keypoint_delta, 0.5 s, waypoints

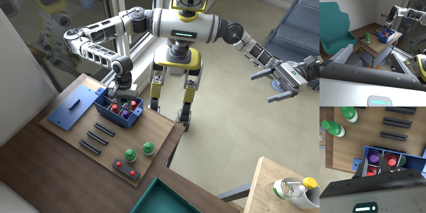R -118 708 427, -4 94 -33, -99 0 11, 31. L 400 517 419, -93 32 -20, -15 17 97, 110. Base. Camera 837, 4 85 53, 100 -5 0

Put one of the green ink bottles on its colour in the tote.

R518458413514499495484499501 L500500500 B500500500
